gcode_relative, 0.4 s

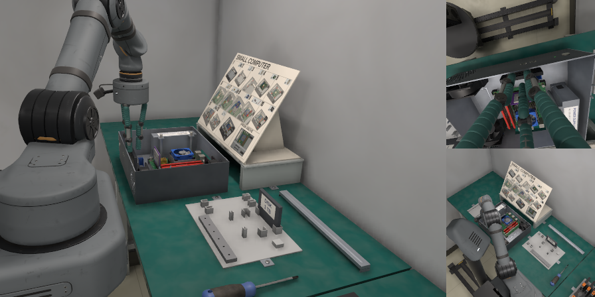R 258 549 93, -2 1 -100, -49 87 2, 22. Base. Camera 103 -518 491, 37 86 -35, 93 -37 5

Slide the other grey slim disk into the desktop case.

G91 G1 X5.2 Y-7.6 Z15.3 A0.0 B0.0 C0.0 S29.6
